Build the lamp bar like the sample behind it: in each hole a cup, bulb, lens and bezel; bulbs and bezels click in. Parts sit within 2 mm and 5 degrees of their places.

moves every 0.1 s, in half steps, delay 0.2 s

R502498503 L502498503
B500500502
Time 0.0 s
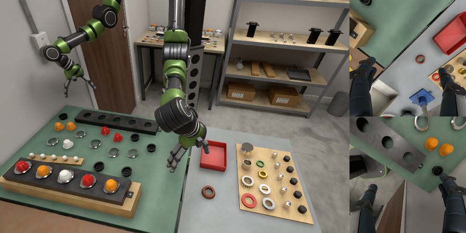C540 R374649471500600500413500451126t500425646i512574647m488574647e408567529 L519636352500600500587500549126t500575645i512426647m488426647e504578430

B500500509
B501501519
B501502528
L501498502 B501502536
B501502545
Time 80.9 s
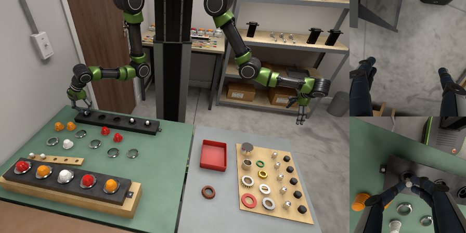C540 R377675460509600502597490521009t500487646i512512647m488512647e448638522 L682676470500600500498500600126t500575645i512426647m488426647e606617493

R498500501t500499500i500497500m500499500
Rt500504498i500497498m500496498
Rt500506497i500496498m500495498
R498502501500498500500t500507497
R497504502t500508497i500495498m500495498
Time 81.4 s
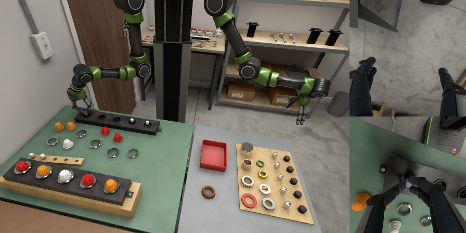C540 R377675460509600502597491521004t500488645i512510647m488510647e448638522 L682676470500600500498500600126t500575645i512426647m488426647e606617493

R497510502i500494498m500494497
R499516503t500508497m500493497
R499522503t500509497i500493497m500492497
R499528503
R499536503t500510496i500491496m500490496
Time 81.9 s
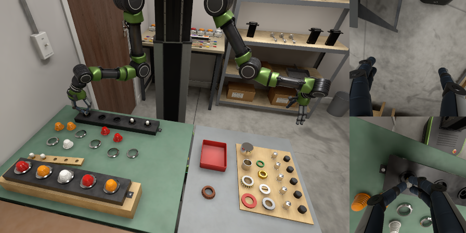C540 R377675460509600502597491522003t500490645i512510647m488510647e448637522 L682676470500600500498500600126t500575645i512426647m488426647e606617493

R501536502
R501536502t500510496i500489496m500489496
R501528502
R501518502
R501512502
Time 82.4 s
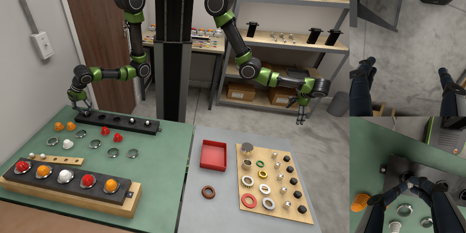C540 R377676460508600501597491522003t500491644i512511646m488512647e448637522 L682677471500600500498500600126t500575645i512426647m488426647e606617493

hold
R502512503
hold
hold
Rt500507497i500492497m500491497
R501512502t500503499i500497499m500497499
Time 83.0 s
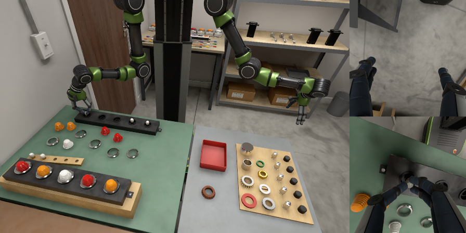C540 R377676460509600502597491522004t500491644i512511647m488512647e448638522 L682676470500600500498500600126t500575645i512426647m488426647e606617493

Rt500499500i500501500m500501500
Rt500498500i500503500m500503500
Rt500497500i500504500m500504500
Rt500496500i500505500m500505500
Rt500493501i500507501m500506501
Rt500492502i500506501m500506501
R499500503t500493501m500503500
R498494504t500498501i500501500m500500499
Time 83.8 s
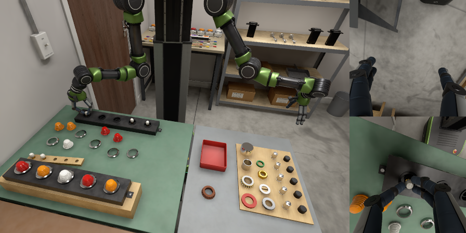C540 R377677460509600502597491522014t500485644i512516646m488517647e448638522 L682676470500600500498500600126t500575645i512426647m488426647e606617493

R498490504i500499500m500499500
R498488501t500501500m500499500
R498486501
hold
hold
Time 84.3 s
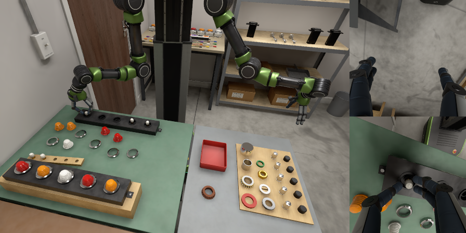C540 R377676460509600502597491522021t500481646i512519647m488518647e448638522 L682676470500600500498500600126t500575645i512426647m488426647e606617493

hold
hold
R496484493t500496500i500504500m500504500
R491472477500496500500t500493500i500507500m500507500
R480470444498494501500
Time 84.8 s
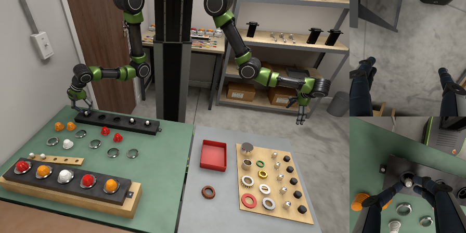C540 R377675460509600502597491522022t500480645i512519647m488519647e448638522 L682676470500600500498500600126t500575645i512426647m488426647e606617493

R471478410499492503500t500496500
R463488382498490504500
R459494368498488504500
R458498362498488504500
R457500360498488504500
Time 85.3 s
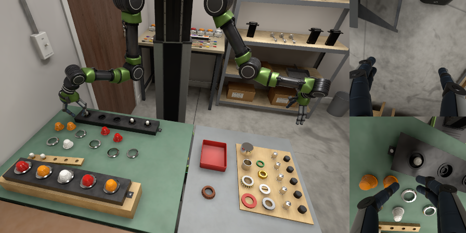C540 R373671445507600502596492526034t500474645i512525647m488525647e440638514 L682676470500600500498500600126t500575645i512426647m488426647e606617493

R457502360496488505500
R457502360496486505500
R459504359497486507500
R457506360497486507500
R458508362496488505500
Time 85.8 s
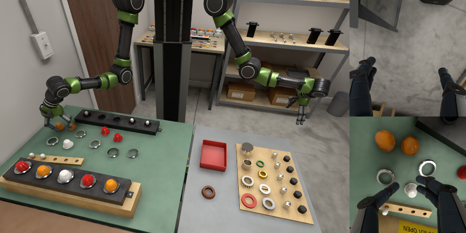C540 R363671414504600502593496536035t500474645i512525647m488525647e425631489 L682676470500600500498500600126t500575645i512426647m488426647e606617493

R459510368496488505500
R467510384496490505500
R472510407498490504500
R482510443
R490508471
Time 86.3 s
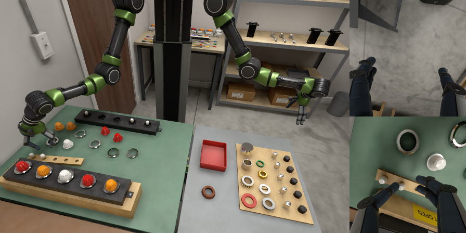C540 R356673390501600501590498543035t500474645i512525647m488525647e416621473 L682676470500600500498500600126t500575645i512426647m488426647e606617493

hold
R497502499
R499500503498500501500
R499500503
hold
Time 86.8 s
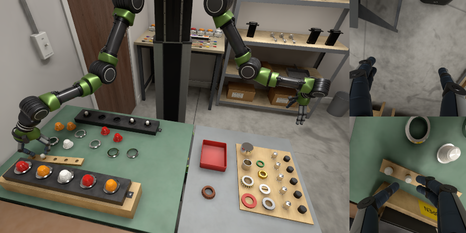C540 R354674384500600500589499545035t500474645i512525647m488525647e414616467 L682676470500600500498500600126t500575645i512426647m488426647e606617493

hold
R499512503t500505500i500495500m500495500
R498524504
R498534504t500505500i500495500m500495500
R497532502t500505500i500495500m500495500
R498526501t500505500i500495500m500495500
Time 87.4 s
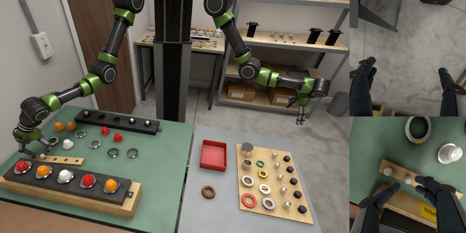C540 R354677385500600500589500545027t500478645i512521647m488521647e414617467 L682676470500600500498500600126t500575645i512426647m488426647e606617493

R498518501t500505500i500495500m500495500
Rt500505500i500495500m500495500
Rt500505500i500495500m500495500
Rt500505500i500495500m500495500
R499496503t500501499i500498499m500499499
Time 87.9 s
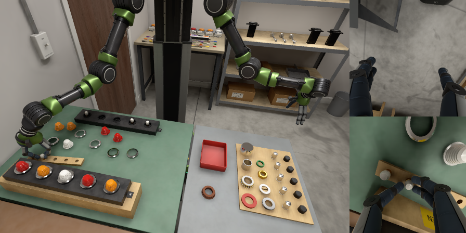C540 R354681384500600500589500545013t500485646i512515647m488515647e413616466 L682676470500600500498500600126t500575645i512426647m488426647e606617493

R499480503t500504498i500496498m500497498
R504460507t500508496i500494497m500494497
R518442529500502500500t500509496i500493497
R536436560m500494498
R555446591500504500500
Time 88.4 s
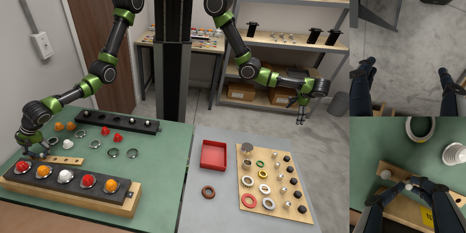C540 R354678385500600500589500545010t500486645i512513646m488513646e414618468 L682676470500600500498500600126t500575645i512426647m488426647e606617493

R569460610t500507498
R575476620500504500500
R579486625502504499500
R577492626502504499500
R578498628502504499500
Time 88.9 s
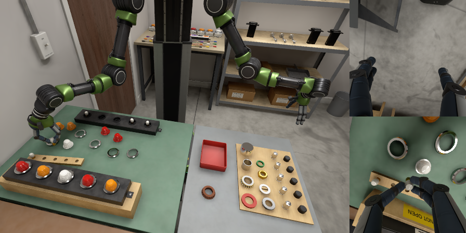C540 R366669403499600499591501543009t500487645i512513646m488513646e426631487 L682676470500600500498500600126t500575645i512426647m488426647e606617493

R578500628502504499500
R578504628501504497500
R579506625501504497500
R578508624502504499500
R575510623502504499500
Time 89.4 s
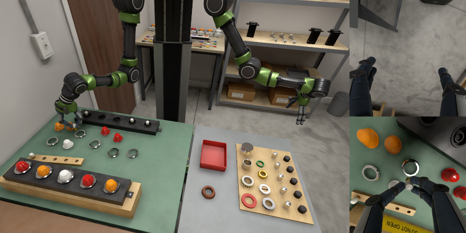C540 R380668426499600499592501540009t500487645i512513646m488513646e437637506 L682676470500600500498500600126t500575645i512426647m488426647e606617493

R573510620502504499500
R562512605502504499500
R551512584
R530512554
R515512528
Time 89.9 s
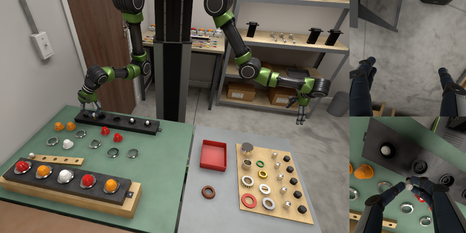C540 R397670451500600500593500537009t500487645i512513646m488513646e452636534 L682676470500600500498500600126t500575645i512426647m488426647e606617493

hold
hold
hold
hold
R498510504498500497500
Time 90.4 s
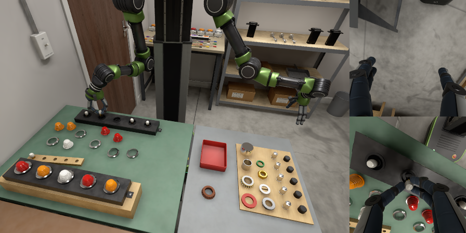C540 R400672456500600500593500537009t500487645i512513646m488513646e454635538 L682676470500600500498500600126t500575645i512426647m488426647e606617493

R498518504
R497524502498500497500
R498522501
R498522501
R498520501
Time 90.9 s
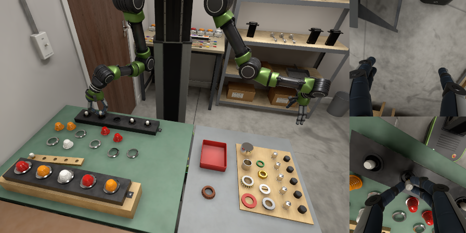C540 R400674456501600499593499537009t500487645i512513646m488513646e455635538 L682676470500600500498500600126t500575645i512426647m488426647e606617493

hold
hold
hold
hold
R497498502502500496500t500506498i500495499m500495499
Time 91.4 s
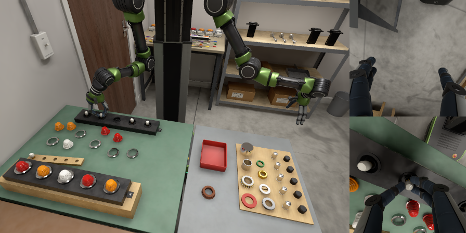C540 R400678456502600499593499537009t500487645i512513646m488513646e455635539 L682676470500600500498500600126t500575645i512426647m488426647e606617493

R497496502505500492500t500502499i500498499m500498499
R496488500505500490500t500499500i500501500m500501500
R496482500506502487500t500498500i500502500m500502500
R496482500t500497500i500503500m500503500
R497490502503500493500t500497500i500503500m500503500
R498496501
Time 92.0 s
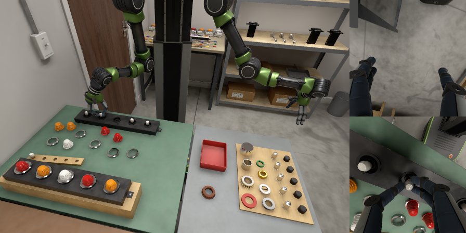C540 R400676456507600502593492536013t500485645i512515647m488515647e453636534 L682676470500600500498500600126t500575645i512426647m488426647e606617493

Rt500498500
hold
hold
R498500501500502500500t500504500i500495500m500495500
hold
Rt500504500i500494500m500495500
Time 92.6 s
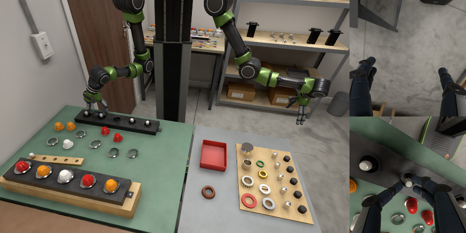C540 R400675456509600503593490537019t500481645i512517647m488517647e453636534 L682676470500600500498500600126t500575645i512426647m488426647e606617493

R498500501500500500500t500504500i500494500m500495500
Rt500504500i500494500m500495500
Rt500504500i500494500m500495500
Rt500499500i500499499m500494499
Rt500502499i500497498m500498499
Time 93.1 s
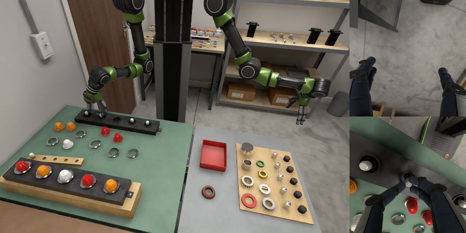C540 R400675456509600503593490536005t500487645i512509647m488510647e453636533 L682676470500600500498500600126t500575645i512426647m488426647e606617493

R497502502t500507497i500494497m500495498
R498504504t500510496i500493497m500495497
R498508504
R499512503t500508497m500494497
R498520501t500508497i500491497m500493497
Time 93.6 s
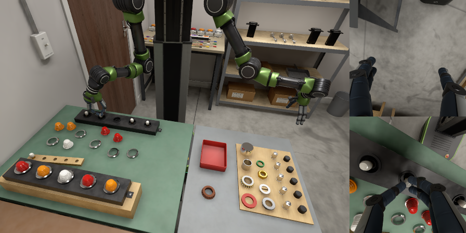C540 R400675456509600503593490536003t500489645i512509647m488509647e453636534 L682676470500600500498500600126t500575645i512426647m488426647e606617493

R499526503t500509496i500490496m500491496
R499532503t500510496i500489496m500490496
R499536503m500490496
R499536503
R499532503
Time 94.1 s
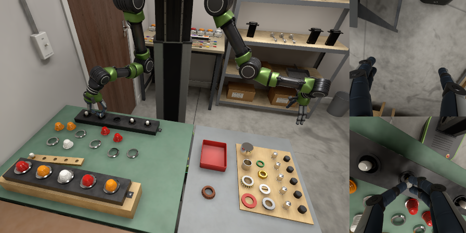C540 R400676456509600503593491536003t500490644i512510647m488510646e453636534 L682677471500600500498500600126t500575645i512426647m488426647e606617493

R499522503
R499514503
R499512503
hold
R502512503
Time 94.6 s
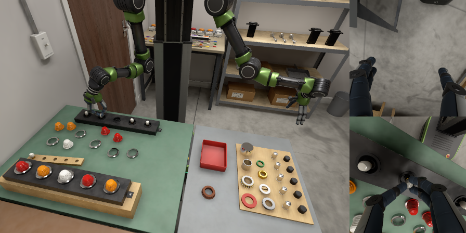C540 R400676456509600503593491536003t500491643i512510647m488510646e453636533 L682677471500600500498500600126t500575645i512426647m488426647e606618493

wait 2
Rt500507498i500491497m500493498
R499512503t500502499i500497499m500498499
Rt500499500i500501500m500501500
Rt500498500i500502500m500502500
R499510503t500497500i500504500m500504500
Rt500495500i500505500m500505500
Rt500492502i500509501m500508501
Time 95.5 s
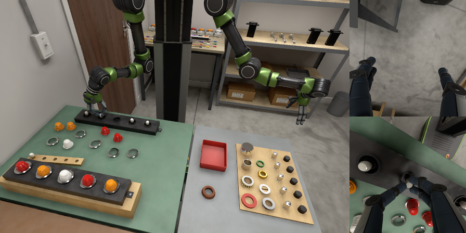C540 R400676456509600503593491536005t500488643i512511647m488511646e453636534 L682676470500600500498500600126t500575645i512426647m488426647e606617493

Rt500491502i500509501m500508501
Rt500495501i500506500
R499496503t500500501i500501499m500501500
R499492503t500502500i500498500m500499500
R498488501i500498500
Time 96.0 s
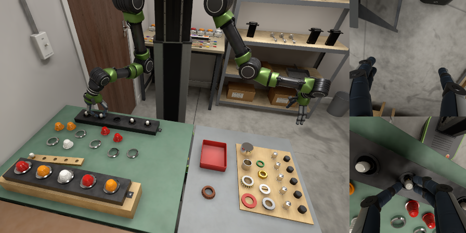C540 R400677456509600504593490536024t500479645i512520647m488519647e453636534 L682676470500600500498500600126t500575645i512426647m488426647e606617493

R498486501
R498488501m500499500
hold
hold
hold
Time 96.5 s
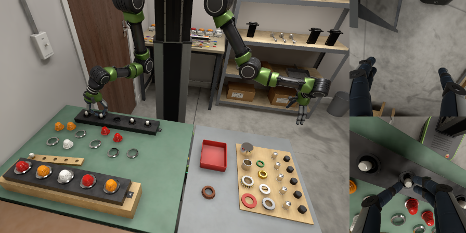C540 R400675456509600503593490536021t500481645i512518647m488518647e453636534 L682676470500600500498500600126t500575645i512426647m488426647e606617493

hold
R491486494t500493500i500507500m500508500
R482472483498498501500
R459468455t500494500m500506500
R436474426499498503500
R417484403499500503500
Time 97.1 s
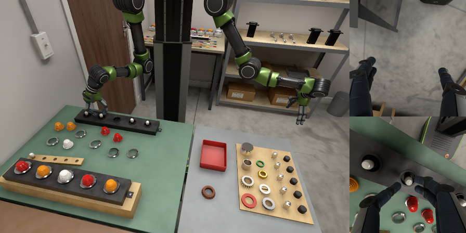C540 R399673455509600503593491536030t500476645i512523647m488523647e452636532 L682676470500600500498500600126t500575645i512426647m488426647e606617493

R408490392499500503500
R405494387498500504500
R404494388
R404496388497498507500
R404498388
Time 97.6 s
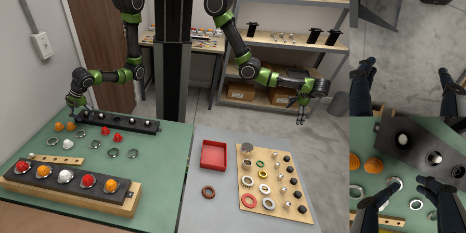C540 R382670434507600503593492537035t500474645i512525647m488525647e437637507 L682676470500600500498500600126t500575645i512426647m488426647e606617493

R404500385497498507500
R404502385
R404504385496500505500
R405506387496500505500
R406508388496500505500
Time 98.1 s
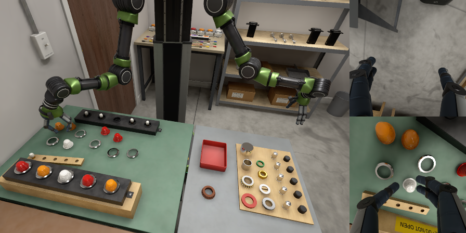C540 R363670411504600502592495538035t500474645i512525647m488525647e422629485 L682676470500600500498500600126t500575645i512426647m488426647e606617493

R408512392496498505500
R421516408
R438520425498498504500
R461518456498500504500
R482514478
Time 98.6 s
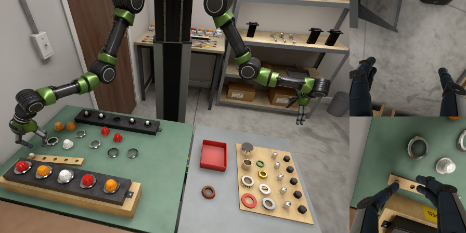C540 R346672391502600501592498538035t500473645i512525647m488525647e410616469 L682676470500600500498500600126t500575645i512426647m488426647e606617493

hold
hold
hold
hold
R498512504t500504500i500495500m500495500
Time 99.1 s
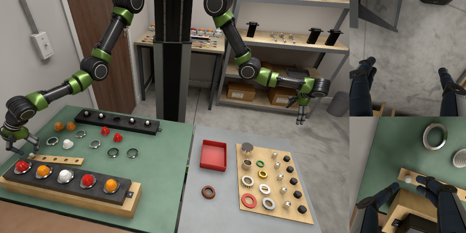C540 R341674385500600500592500538035t500473645i512525647m488525647e406610463 L682676470500600500498500600126t500575645i512426647m488426647e606617493

R498524504
R498532504t500505500i500495500m500495500
R498532504t500505500i500495500m500495500
R498526501t500504500i500495500m500495500
R499518503t500505500i500495500m500495500
